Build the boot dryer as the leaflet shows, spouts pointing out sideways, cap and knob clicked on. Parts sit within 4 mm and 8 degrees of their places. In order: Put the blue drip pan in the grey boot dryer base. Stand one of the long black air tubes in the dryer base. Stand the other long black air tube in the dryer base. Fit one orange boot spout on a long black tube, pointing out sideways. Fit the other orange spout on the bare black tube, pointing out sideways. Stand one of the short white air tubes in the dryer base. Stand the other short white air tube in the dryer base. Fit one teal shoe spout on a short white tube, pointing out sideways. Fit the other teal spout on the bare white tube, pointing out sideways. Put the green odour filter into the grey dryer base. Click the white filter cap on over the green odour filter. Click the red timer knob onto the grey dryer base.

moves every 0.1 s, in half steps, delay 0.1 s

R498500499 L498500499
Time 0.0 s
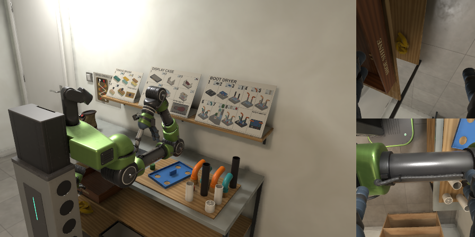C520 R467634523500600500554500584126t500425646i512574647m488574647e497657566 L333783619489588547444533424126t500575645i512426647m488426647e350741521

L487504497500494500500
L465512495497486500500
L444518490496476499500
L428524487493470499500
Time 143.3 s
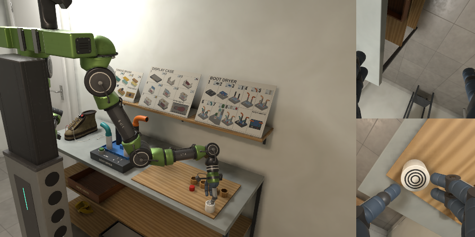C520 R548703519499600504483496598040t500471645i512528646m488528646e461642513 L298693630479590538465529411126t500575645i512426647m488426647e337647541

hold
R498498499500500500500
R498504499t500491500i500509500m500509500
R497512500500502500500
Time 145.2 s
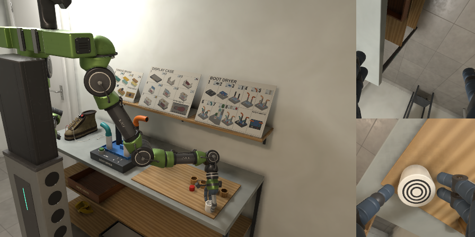C520 R547713519499600504484496599058t500462645i512536646m488536646e462641514 L298693630479590538465529411126t500575645i512426647m488426647e337647541

hold
hold
Rt500505500i500495500m500495500
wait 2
Rt500505500i500495500m500495500
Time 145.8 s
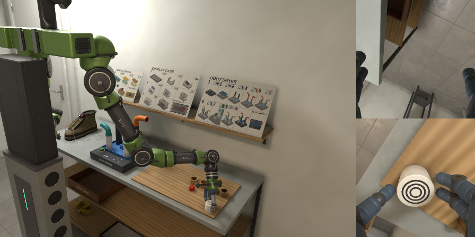C520 R547713519499600504484496599049t500466645i512533646m488533646e462641514 L298693630479590538465529411126t500575645i512426647m488426647e337647541

Rt500504500i500495500m500495500
Rt500504500
Rt500499500i500496500m500501500
Rt500501500i500500501m500499500
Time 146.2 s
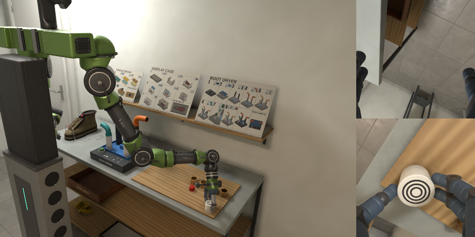C520 R547713519499600504484496599044t500468645i512529646m488530647e462641514 L298693630479590538465529411126t500575645i512426647m488426647e337647541

Rt500516495i500489497m500488497
Rt500532488i500477493m500475493
Rt500540480i500468487m500467488
Rt500538481
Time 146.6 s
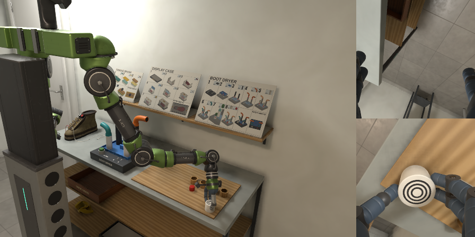C520 R547713519499600504484496599039t500473644i512528646m488529646e462641514 L298693630479590538465529411126t500575645i512426647m488426647e337647541

R492486501501500496500i500467487m500466487
R481464507503498490500t500537483
R454446527507492482500
R418438552509484476500
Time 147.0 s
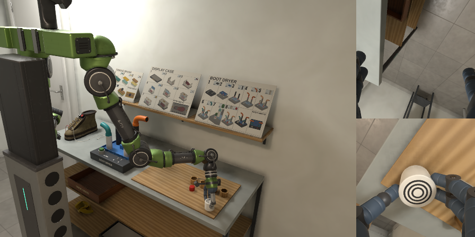C520 R545709521504600505482495598039t500473643i512528646m488529646e457643513 L298693630479590538465529411126t500575645i512426647m488426647e337647541

R386440571509476476500
R364446585508468478500
R358452590507462482500
R355458593506458489500
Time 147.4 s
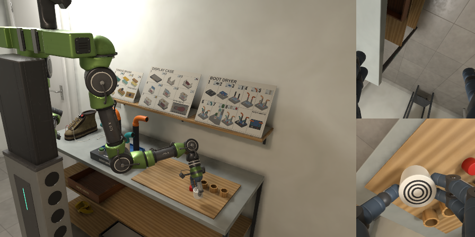C520 R526699533515598511466494594039t500473643i512528646m488529646e433649508 L297693630479590538465529411126t500575645i512426647m488426647e337647541

R357460594506456492500
R357464594505452497500
R355466596505450497500
R355468596506446499500
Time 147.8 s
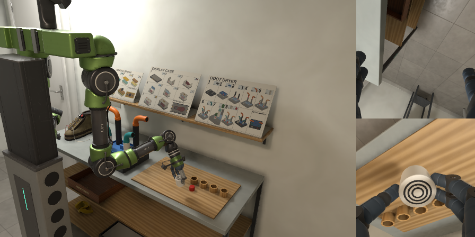C520 R503693549516597518443494582039t500473643i512528646m488529646e418649499 L297693630479590538465529411126t500575645i512426647m488426647e337647541

R355468596506444499500
R355470596504440501500
R355472596504438501500
R356476598504438501500
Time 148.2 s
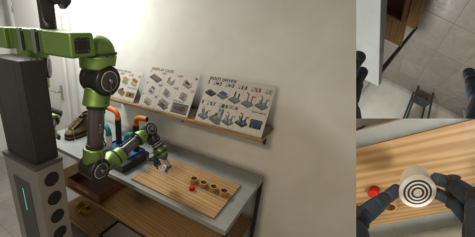C520 R479688565510597524420494560039t500473643i512528646m488529646e415648490 L297693630479590538465529411126t500575645i512426647m488426647e337647541

R356476598504440501500
R356478598506440502500
R356478598506442502500
R356480598506446502500
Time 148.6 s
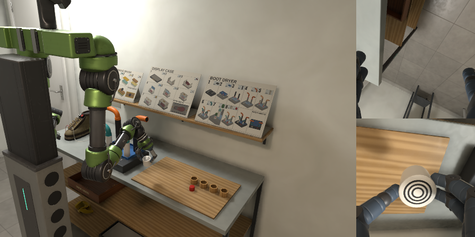C520 R456684581501596527405493530039t500473643i512528646m488529646e421648489 L297693630479590538465529411126t500575645i512426647m488426647e337647541

R356480601506450502500
R356482601506452502500
R355482603505454504500
R355484603502458504500
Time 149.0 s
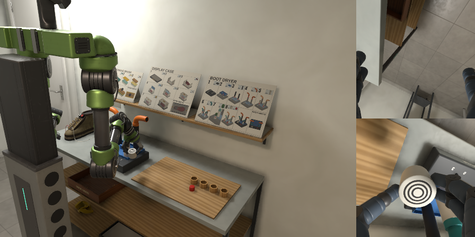C520 R429681600492595529400492499039t500473643i512528646m488529646e425650499 L297694630479590538465529411126t500575645i512426647m488426647e337647541

R355486603500462503500
R355488603497466503500
R356490604494470501500
R355494606490474499500
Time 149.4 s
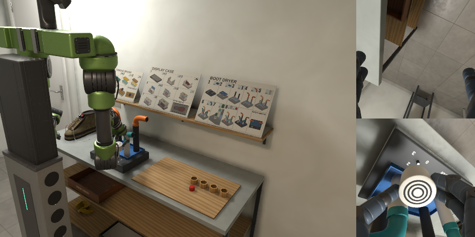C520 R408680615487596526402491483039t500473643i512528646m488529646e421649517 L297694630479590538465529411126t500575645i512426647m488426647e337647541

R359500607484476497500
R362508606478478495500t500536484i500466486
R380518598471482491500
R407530581465488486500
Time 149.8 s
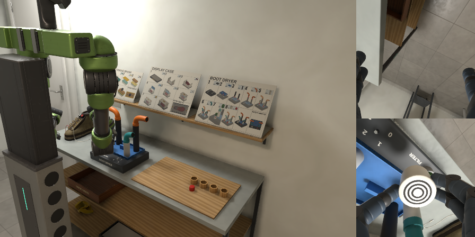C520 R386681632487598513405491471039t500473644i512528646m488529646e409641542 L297694630479590538465529411126t500575645i512426647m488426647e337647541

R441530555467494486500
R471520528
hold
hold
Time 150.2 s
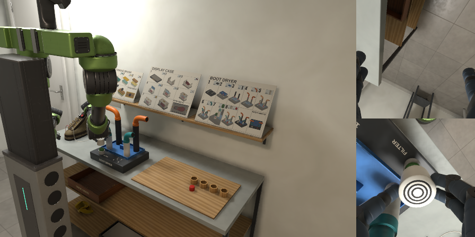C520 R378685639494600498405493470039t500473644i512528646m488529646e401631556 L297694630479590538465529411126t500575645i512426647m488426647e337647541

hold
hold
hold
hold
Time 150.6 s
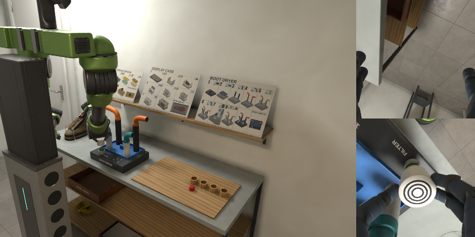C520 R378685639493600498405493470039t500473644i512528646m488529646e401631556 L297694630479590538465529411126t500575645i512426647m488426647e337647541

hold
R503498497
hold
hold
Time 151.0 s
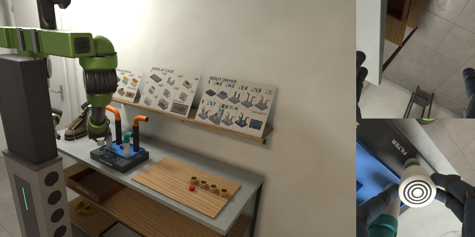C520 R378685639493600498405493470039t500473644i512528646m488529646e401631556 L297694630479590538465529411126t500575645i512426647m488426647e337647541

hold
hold
R501516496502500501500
R505532494503500503500
R505538494
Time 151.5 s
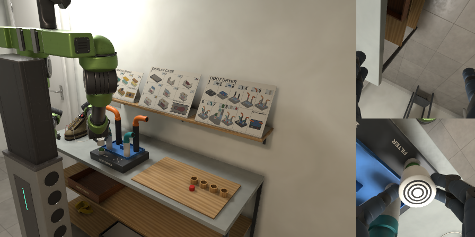C520 R379688639493600499405493470039t500473644i512528646m488529646e401631555 L297694630479590538465529411126t500575645i512426647m488426647e337647541

R504534495
R501528496
R500524497
R500524497
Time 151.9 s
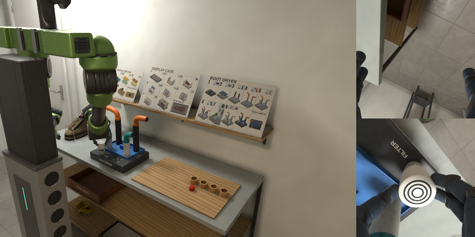C520 R379693639492600499405492470039t500473644i512528646m488529646e402632555 L297694630479590538465529411126t500575645i512426647m488426647e337647541

R500524497
R500528497
R501532496
R503532497
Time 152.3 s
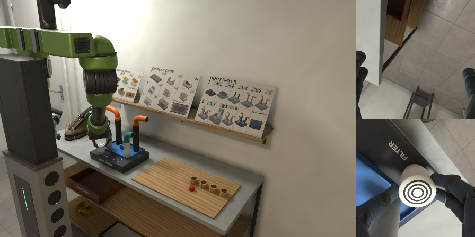C520 R379698639492600499405492470039t500473644i512528646m488529646e401631555 L297694630479590538465529411126t500575645i512426647m488426647e337647541

R503530497
R501524498
R500518497
R500514497
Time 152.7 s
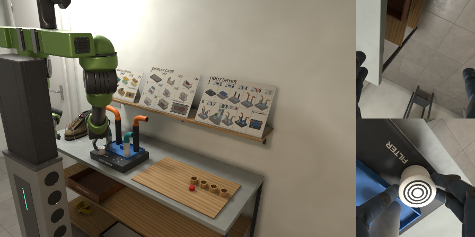C520 R379702639492600500405492470039t500473644i512528646m488529646e401631556 L297694630479590538465529411126t500575645i512426647m488426647e337647541

R501518496
R501522496
R501526496
Rt500537482i500468488m500467488
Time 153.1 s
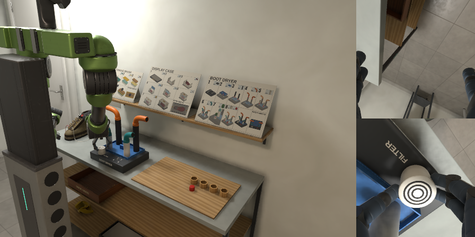C520 R379702639492600500405493470039t500473643i512528646m488529646e401630556 L297693630479590538465530411126t500575645i512426647m488426647e337647541

hold
hold
R501512496
R501500496
R501494496
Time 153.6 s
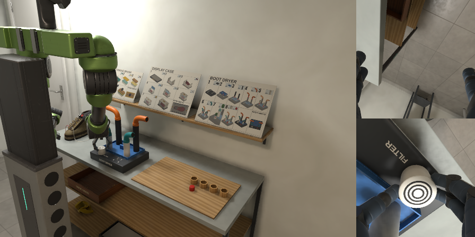C520 R379702639492600500405492470039t500473643i512528646m488529646e401631556 L297694630479590538465530411126t500575645i512426647m488426647e337647541

R501492496
R501492496
hold
hold
hold
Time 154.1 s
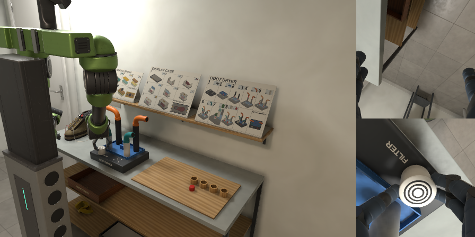C520 R379702639492600499405492470039t500473643i512528646m488529646e401631555 L297694630479590538465529411126t500575645i512426647m488426647e337647541

hold
R500494497t500520493i500483495m500482495
R500496497t500499500i500499500m500499500
R500498497t500499500i500501500m500501500
R503494497t500498500i500503500m500503500
R510474488500502500500t500498500i500504500m500504500
R522452477499504502500t500496501i500506500m500504500
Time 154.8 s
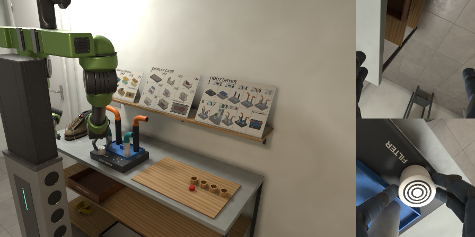C520 R379701639492600499405492470046t500469644i512531647m488533647e402631555 L297694630479590538465529411126t500575645i512426647m488426647e337647541

R549444450500510500500t500495501m500504500
R576452428500516500500i500503500
R597466409498522499500t500497501m500501500
R606478401498526499500
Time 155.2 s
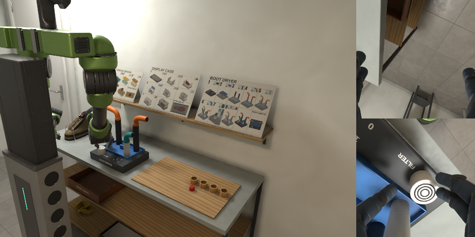C520 R389693629492600500403492477054t500465645i512535647m488536647e408639545 L297694630479590538465529411126t500575645i512426647m488426647e337647541

R609488398498526499500
R610494399498526499500
R610498399498528499500
R612500400498528499500
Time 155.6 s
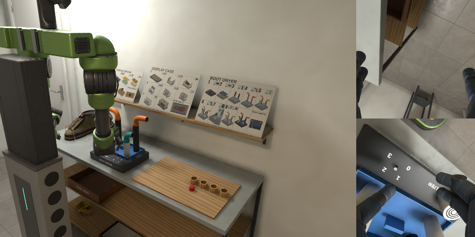C520 R405691615492600501401492490055t500464645i512535647m488536647e417646529 L297694630479590538465529411126t500575645i512426647m488426647e337647541

R613504402498528499500
R613506404498528499500
R613508404498530499500
R612508406498530499500
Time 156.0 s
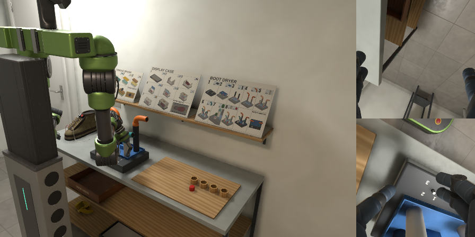C520 R424692600492600502401492507055t500464645i512535647m488536647e423649514 L297694630479590538465529411126t500575645i512426647m488426647e337647541

R614510407497530497500
R615512409497530497500
R617512410497532497500
R617514413500532497500
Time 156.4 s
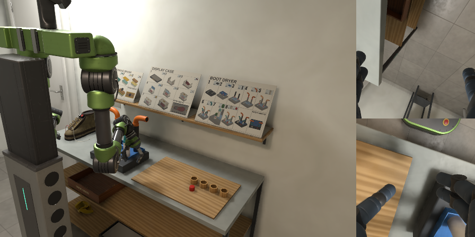C520 R446694583493600502404493526055t500464645i512535647m488536647e424650502 L297694630479590538465529411126t500575645i512426647m488426647e337647541

R619514417500532497500
R620516418500532497500
R623516421500532497500
R624518423497534497500
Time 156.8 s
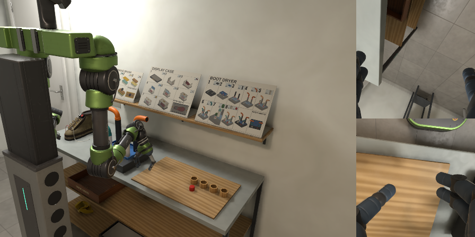C520 R463696571493600503409493541055t500464645i512535647m488536647e421649496 L297693630479590538465530411126t500575645i512426647m488426647e337647541

R627520429497534497500
R629520433498534496500
R632522438498534496500
R637522445498534496500
